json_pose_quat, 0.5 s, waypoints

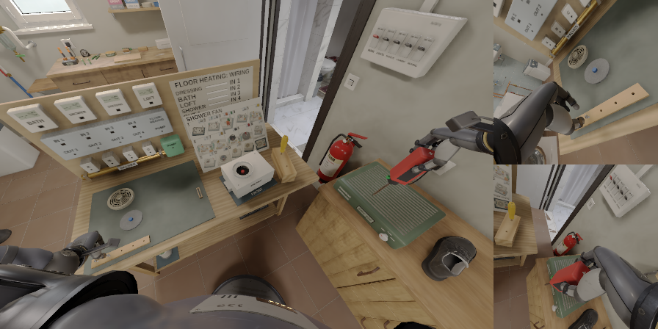R 468 -400 389, 0 0 -100, 99 -15 0, 35, tips 27 22 124, 20 73 126, 3 71 125, -13 63 121, -28 67 109. L 195 535 74, -11 12 -99, -76 -64 0, 8, tips 15 -31 125, 15 -62 125, 6 -44 74, -10 -40 66, -21 -39 59. Base. Head 8 50. Camera 127 11 717, 64 9 -77, 14 -99 0
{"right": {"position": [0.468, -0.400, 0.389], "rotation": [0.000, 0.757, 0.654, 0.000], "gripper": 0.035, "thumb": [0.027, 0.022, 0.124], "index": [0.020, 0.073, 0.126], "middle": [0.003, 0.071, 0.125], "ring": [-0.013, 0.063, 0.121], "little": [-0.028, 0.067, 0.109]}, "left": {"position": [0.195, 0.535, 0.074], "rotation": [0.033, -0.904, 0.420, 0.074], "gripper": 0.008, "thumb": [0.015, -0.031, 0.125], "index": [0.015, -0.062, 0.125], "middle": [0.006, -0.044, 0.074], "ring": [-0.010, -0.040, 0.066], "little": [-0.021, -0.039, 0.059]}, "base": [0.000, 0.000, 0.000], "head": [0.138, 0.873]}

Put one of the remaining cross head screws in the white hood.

{"right": {"position": [0.468, -0.400, 0.390], "gripper": 0.020, "thumb": [0.025, 0.038, 0.121], "index": [0.020, 0.061, 0.124], "middle": [0.003, 0.068, 0.124], "ring": [-0.012, 0.061, 0.120]}, "left": {"position": [0.188, 0.543, 0.074], "rotation": [0.034, -0.904, 0.419, 0.076], "index": [0.015, -0.063, 0.125], "ring": [-0.010, -0.040, 0.065]}, "base": [0.000, 0.000, -0.001]}
